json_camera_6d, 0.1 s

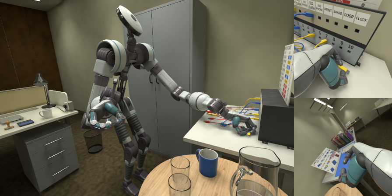R -111 99 500, 68 45 -58, -71 21 -67, 6, tips 24 39 133, 26 77 136, 9 54 93. L 611 221 873, 11 85 -51, -99 9 -8, 9, tips 24 -38 133, 26 -80 136, 8 -55 93. Base. Camera 1251, -7 -97 -24
{"right": {"position": [-0.111, 0.099, 0.500], "rotation": [0.179, -0.867, -0.464, -0.714, 0.210, -0.668], "gripper": 0.006, "thumb": [0.024, 0.039, 0.133], "index": [0.026, 0.077, 0.136], "middle": [0.009, 0.054, 0.093]}, "left": {"position": [0.611, 0.221, 0.873], "rotation": [0.020, -0.513, -0.858, -0.993, 0.088, -0.076], "gripper": 0.009, "thumb": [0.024, -0.038, 0.133], "index": [0.026, -0.080, 0.136], "middle": [0.008, -0.055, 0.093]}, "base": [0.000, 0.000, 0.000]}

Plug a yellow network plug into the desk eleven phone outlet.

{"right": {"position": [-0.111, 0.100, 0.500], "rotation": [0.179, -0.867, -0.465, -0.714, 0.210, -0.668], "gripper": 0.007, "thumb": [0.024, 0.039, 0.133], "index": [0.026, 0.076, 0.136], "middle": [0.009, 0.054, 0.093]}, "left": {"position": [0.610, 0.221, 0.872], "rotation": [0.020, -0.517, -0.856, -0.994, 0.083, -0.073], "gripper": 0.008, "thumb": [0.024, -0.037, 0.133], "index": [0.026, -0.078, 0.135], "middle": [0.008, -0.055, 0.095]}, "base": [0.000, 0.000, 0.000]}
